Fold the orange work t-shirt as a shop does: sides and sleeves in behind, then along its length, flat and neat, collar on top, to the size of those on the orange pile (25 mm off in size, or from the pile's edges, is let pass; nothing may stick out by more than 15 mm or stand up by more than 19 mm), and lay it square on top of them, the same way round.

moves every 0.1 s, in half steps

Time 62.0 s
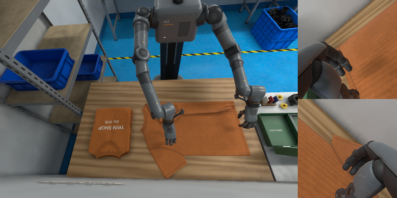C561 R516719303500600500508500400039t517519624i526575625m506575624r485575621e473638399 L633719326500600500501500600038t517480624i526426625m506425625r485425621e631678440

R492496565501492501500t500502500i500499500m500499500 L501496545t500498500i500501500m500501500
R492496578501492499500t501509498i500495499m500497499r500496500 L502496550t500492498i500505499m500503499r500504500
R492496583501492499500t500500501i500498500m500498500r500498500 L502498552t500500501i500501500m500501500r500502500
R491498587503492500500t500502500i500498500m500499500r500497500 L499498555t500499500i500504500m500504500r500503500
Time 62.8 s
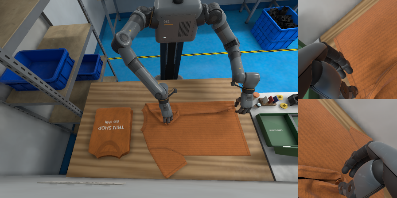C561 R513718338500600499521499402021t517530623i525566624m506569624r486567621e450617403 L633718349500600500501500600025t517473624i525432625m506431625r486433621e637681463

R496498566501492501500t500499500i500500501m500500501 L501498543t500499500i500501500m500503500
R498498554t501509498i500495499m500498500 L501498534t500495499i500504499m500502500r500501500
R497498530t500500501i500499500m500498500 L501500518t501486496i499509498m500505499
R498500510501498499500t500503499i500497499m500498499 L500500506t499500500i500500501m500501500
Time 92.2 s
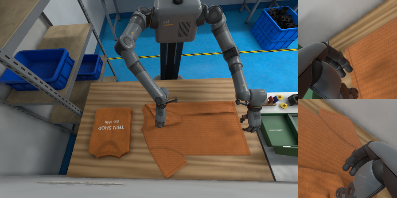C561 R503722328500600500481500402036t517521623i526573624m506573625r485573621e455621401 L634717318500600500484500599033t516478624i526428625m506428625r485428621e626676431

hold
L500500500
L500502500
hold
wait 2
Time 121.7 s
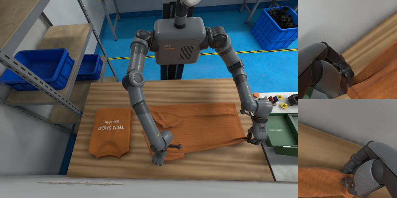C561 R498732270504599509456510411000t516543621i524558624m506557625r487552621e467636353 L636720297499598482501518598000t518455620i525442625m506443624r487449621e635691417

R499496499497500500500
R500488497
R502480496496498501500
R504474496494498503500i498477489
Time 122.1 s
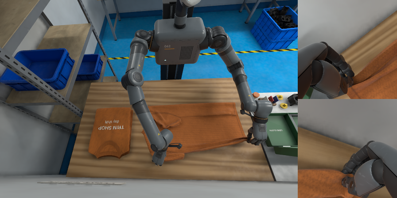C561 R499729270504600506456507410000t516543621i524557624m506557625r487552621e466633353 L636720296499598482501518598000t518455620i525442625m506443624r487449621e635691417

R506472497496498504500
R506472497494496503500
R506470500494496503500m500486493
R506470500494496503500
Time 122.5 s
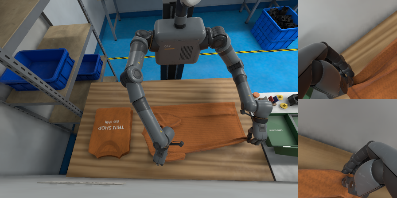C561 R500722269501600502458503409000t516543621i524557624m506557625r487551621e466628353 L636720296499598482501518598000t518455620i524442625m506443624r487449621e635691417

R508468500493494504500
R511466503493494504500
R510464505493494504500
R510464505491494502500
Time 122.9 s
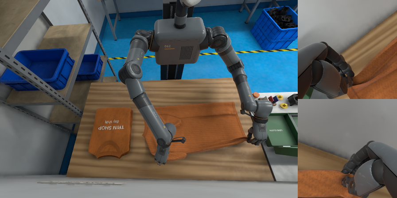C561 R502715270498600496463496407000t516543621i524557624m506557625r487551621e466621354 L636720296499598482501518598000t518455620i524442625m506443624r487449621e635691417

R511464503491492502500
R511464506493492504500
R510462507493492504500
R510462507491492502500
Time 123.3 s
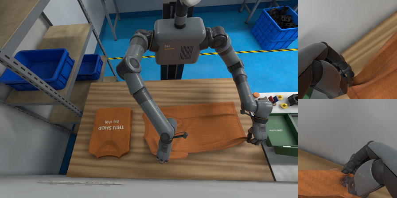C561 R504708271497600491468490406000t516543621i524557624m506557625r487551621e465614355 L636720296499598482501518598000t518455620i524442625m506443624r487449621e635691417

R508460512491492502500
R508460517491492502500
R509460522491492502500
R509462524493492501500
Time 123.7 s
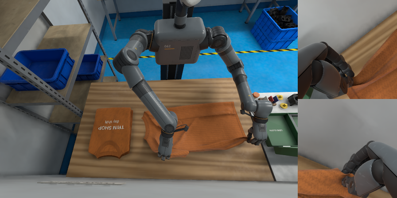C561 R506698275496598483475482405000t516543621i524557624m506557625r487551621e464606358 L636720296499598482501518598000t518455620i524442625m506443624r487449621e635691417

R505466526494494503500
R503474530494496503500e496464517
R500480535496496501500e496468517 L499494499499500499500
R500484538496496501500 L499490496497500500500
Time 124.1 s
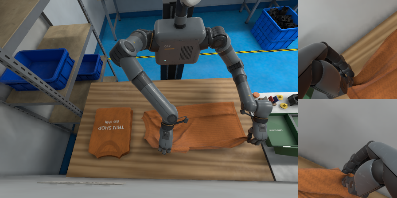C561 R507693280495598479478478405000t516544621i524557624m506557625r487551621e462598362 L636719296500598482501518598000t518455620i524442625m506443624r487449621e635691417

R500488544496498501500 L499490501496500501500
R499492547497498500500 L501492510494500500500
R500494544497498500500r500499500 L501496516
R500496541497498503500 L501496516497500500500
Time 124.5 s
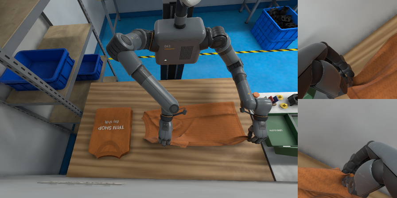C561 R507691290496597476480475405000t516544621i524557624m506557625r487551621e460593365 L636718298500598478501522598000t518455620i524442625m506443624r487449621e635692420

R500496538497498503500 L499496514496500501500
R501498537497498500500 L499498514496500501500
R501498534497498500500 L499498514497500500500
R500500533497496503500 L501498513497500500500
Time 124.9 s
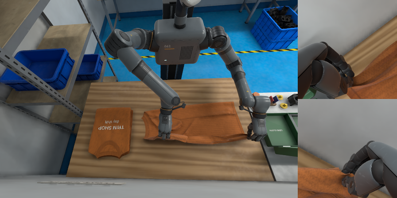C561 R507690299495596473482472406000t516544621i524557624m506557625r487551621e458591368 L636717301500597475501525597000t518455620i524442625m506443624r487449621e635692424

R499500531 L501498513494500500500
R500500530497498500500 L501500516
R502498526 L501500516497500500500
R500500521 L501498513497500500500
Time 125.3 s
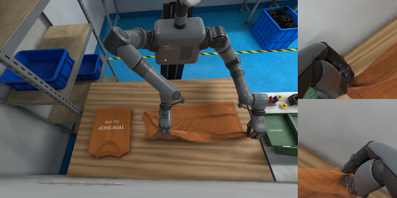C561 R507690305495595471483470406000t516544621i524557624m506557625r487551621e458589369 L636717304500596472501528596000t518455620i524442625m506443624r487449621e634693428

R499500514499500501500
hold
L500500500
hold
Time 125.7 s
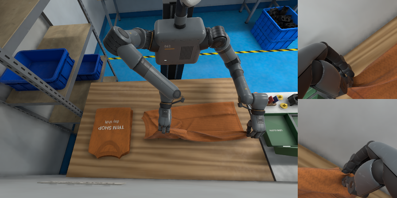C561 R507690306495595470483469406000t516544621i524557624m506557625r487551621e458589369 L636717304500596472501528596000t518455620i524442625m506443624r487449621e634693429

hold
R500500500
hold
hold
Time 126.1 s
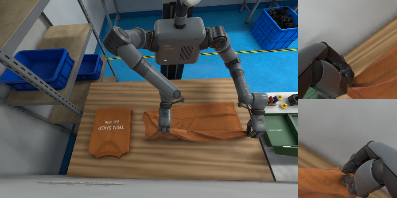C561 R507690306495595470484470406000t516544621i524557624m506557625r487551621e458589369 L636717305500596472501528596000t518455620i524442625m506443624r487449621e634693429

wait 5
R499500499
R496504493501500499500 L499500496
R495508486504500499500 L498500491
R492512480506502500500 L498500491
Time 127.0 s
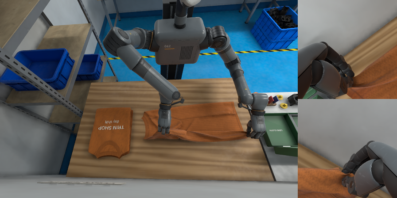C561 R507691305495596471483471406000t516544621i524557624m506557625r487551621e457590369 L636717304500596472501528596000t518455620i524442625m506443624r487449621e634693428

R491514476507502499500e505506493 L500500492503500500500
R490514474506504497500 L500502492
R491514473506504497500 L500500492
R491518473507502499500 L498500491503500500500
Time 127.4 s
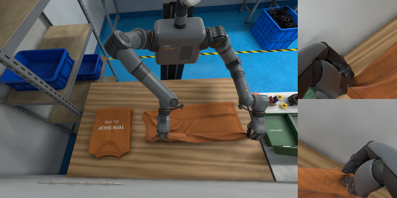C561 R505695299496597476480476405000t516544621i524557624m506557625r487551621e458592367 L636717302499596473501527596000t518455620i524442625m506443624r487449621e634693426

R491520470507502499500 L498500491
R490524468506504497500 L500500492
R492524467506504497500 L500500492503500500500
R492526467507504499500 L500500492
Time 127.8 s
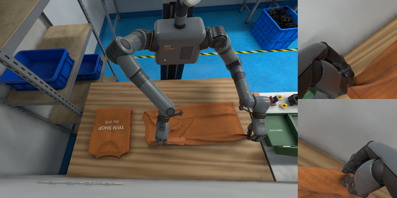C561 R503700292496598482478482404000t516544621i524557624m506557625r487551621e458597364 L636717300499597476501524597000t518455620i524442625m506443624r487449621e635692423

R492528467507502499500 L500502492503500500500
R493532466506502497500 L499502493
R493532466506504497500 L498500491501500499500
R493532469504504499500 L499502490503500500500
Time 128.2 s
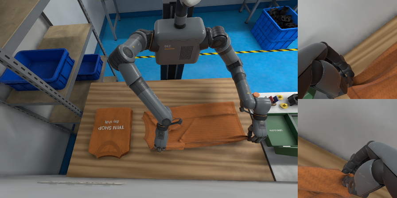C561 R501707284497599487475487404000t516544621i524557624m506557625r487551621e460604360 L636717298500597477501523597000t518455620i524442625m506443624r487449621e635692421

R493532469504502499500t507532481 L500502492503500500500
R494534467506502497500 L499502493
R496534469506504497500 L499502493503500500500
R493534471504504499500 L499502493
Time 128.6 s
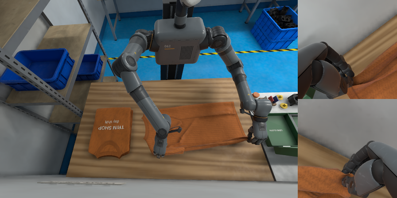C561 R500714278498600492473492404000t516544621i524557624m506557625r487551621e461613356 L636718296500598479501521598000t518455620i524442625m506443624r487449621e635691418

R493534471504504499500 L500502492503500500500
R494532473504504499500 L500504492
R495532474504504499500i498477489 L500502492501500499500
R494530476503504497500 L499504493503500500500
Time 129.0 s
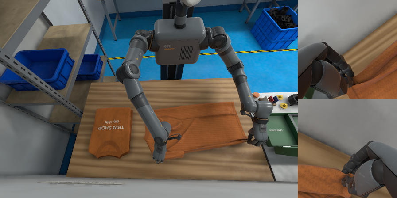C561 R499721272498600496470495405000t516544621i524557624m506557625r487551621e464622354 L636719295500598481501519598000t518455620i524442625m506443624r487449621e635691416

R494528478503504497500 L499504493503500500500
R497526481504504499500 L500502494
R496526484503504500500 L502502493501500499500
R496522484501504499500 L502504493503500500500
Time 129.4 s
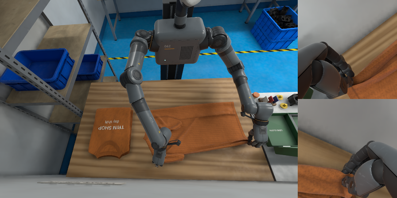C561 R498727268500600499467499406000t516543621i524557624m506557625r487551621e466631353 L636720293500598482501518598000t518455620i524442625m506443624r487449621e634691414

R498518486501502499500 L499504493503500500500
R498510491
R499504499
hold
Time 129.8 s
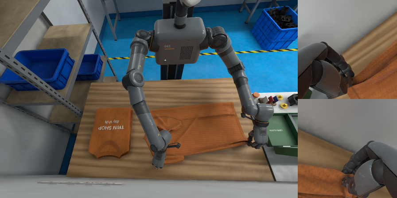C561 R497730266500600500465500406000t516544621i524557624m506557625r487551621e467634353 L635720292500599484501516599000t518455620i524442625m506443624r487449621e634690412

hold
hold
hold
R499502493504500499500t507532482m500486494
R501502486509498498500t505523488i499482492m500490495r500502500
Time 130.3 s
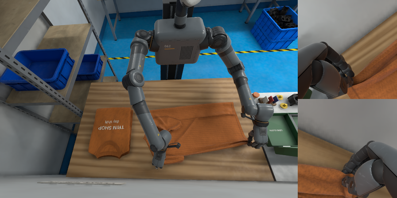C561 R497730265501600501465501406000t516544621i524557624m506557625r487551621e467635353 L635720292500599484501516599000t518455620i524442625m506443624r487449621e634690412

R502502487510496496500t502505498i500495498m500498498r499507500
R503502492510494496500t501493502i500501500m500501499r499508500
R505502493509496498500t501485503i501508501m500507500r499511500
R506500492509496498500t501489503i500504500m500503500r500504500
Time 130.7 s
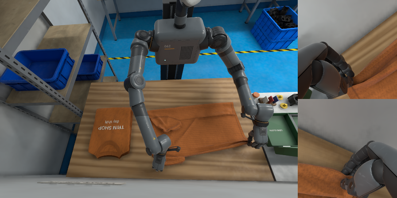C561 R498731263503600509469510405006t517537623i525560625m506560624r486559621e468641353 L635720292500599484501516599000t518455620i524442625m506443624r487449621e634691412

R505500493507496496500t501486501i501508500m500508500r499507500
R504500496506496497500t500496500i500501500m500501500r500502500
R506500495503496500500t500494500i501506500m500506500r499507500
R504502496500496500500t499500500i500502500m500502500r500503500
